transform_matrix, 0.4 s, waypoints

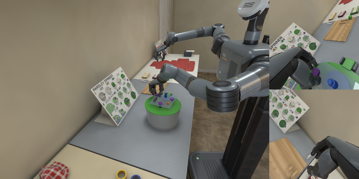R 471 -523 255, 0 1 -100, 100 0 0, 31, tips 17 23 123, 26 70 125, 6 70 125, -13 40 66. L 524 -30 171, -2 0 -100, -69 73 1, 29, tips 17 -24 123, 26 -70 124, 6 -70 124, -13 -40 67. Base. Camera 565 820 662, 11 -88 -47, -99 -8 -7
right matrix: 0.005 1.000 -0.004 0.471 1.000 -0.005 0.007 -0.523 0.007 -0.004 -1.000 0.255; gripper: 0.031; thumb: 0.017 0.023 0.123; index: 0.026 0.070 0.125; middle: 0.006 0.070 0.125; ring: -0.013 0.040 0.066
left matrix: -0.727 -0.686 -0.018 0.524 -0.686 0.727 -0.001 -0.030 0.014 0.012 -1.000 0.171; gripper: 0.029; thumb: 0.017 -0.024 0.123; index: 0.026 -0.070 0.124; middle: 0.006 -0.070 0.124; ring: -0.013 -0.040 0.067
base: 0.000 0.000 0.000

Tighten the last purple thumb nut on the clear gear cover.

right matrix: -0.003 1.000 -0.004 0.471 1.000 0.003 0.007 -0.523 0.007 -0.004 -1.000 0.256; gripper: 0.029; middle: 0.006 0.070 0.124
left matrix: -0.099 -0.995 -0.008 0.526 -0.995 0.099 -0.010 -0.030 0.010 0.007 -1.000 0.171; index: 0.025 -0.069 0.124; middle: 0.006 -0.069 0.124
base: 0.000 0.000 0.001
